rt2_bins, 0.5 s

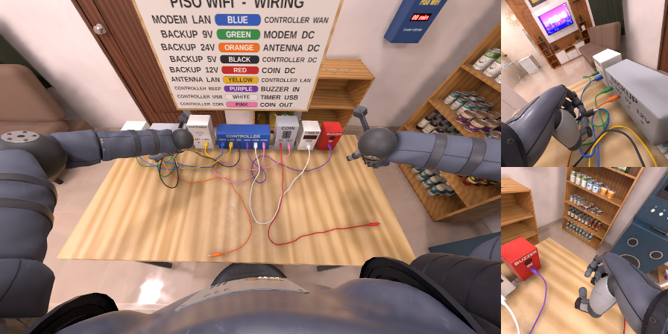R 450 -421 157, 34 4 -94, 10 -99 0, 12, tips 17 28 106, 18 66 108, 7 43 74, -10 40 66, -22 39 60. L 620 307 68, 30 18 -94, -10 -97 -22, 1, tips 18 -35 106, 19 -56 108, 6 -45 63, -10 -43 56, -22 -42 51. Base. Head -6 54. Camera 123 -8 617, 58 -6 -81, -11 -99 0

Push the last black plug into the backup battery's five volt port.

0 128 128 128 128 128 128 222 128 128 128 128 128 128 128 128 128 128 128 128 128 128 128 130 126 129 129 129 125 255 128 128 128 128 128 128 128 128 128 128 128 128 128 128 128 128 128 128 128 128
